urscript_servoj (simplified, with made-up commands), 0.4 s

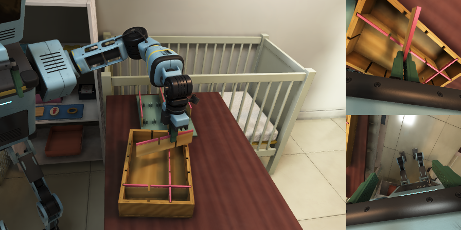R joints 152 5 -67 84 121 -115 93, 365 21 404, 0 0 -100, 0 -100 0, 110. L joints -13 115 40 91 -72 84 91, 499 486 146, -1 -1 -100, 96 -27 -1, 4. Torso joints 354. Base. Camera 1026 -36 772, -58 57 -58, 66 75 7
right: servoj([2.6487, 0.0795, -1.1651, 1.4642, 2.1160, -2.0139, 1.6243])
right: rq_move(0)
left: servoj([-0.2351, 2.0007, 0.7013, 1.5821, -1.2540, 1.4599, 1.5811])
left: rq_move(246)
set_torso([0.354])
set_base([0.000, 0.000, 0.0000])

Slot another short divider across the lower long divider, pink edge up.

right: servoj([2.6488, 0.0796, -1.1647, 1.4649, 2.1165, -2.0133, 1.6252])
left: servoj([-0.3697, 2.1890, 0.7627, 1.5119, -1.1706, 1.3683, 1.3563])
left: rq_move(255)
set_base([0.000, 0.000, -0.0001])
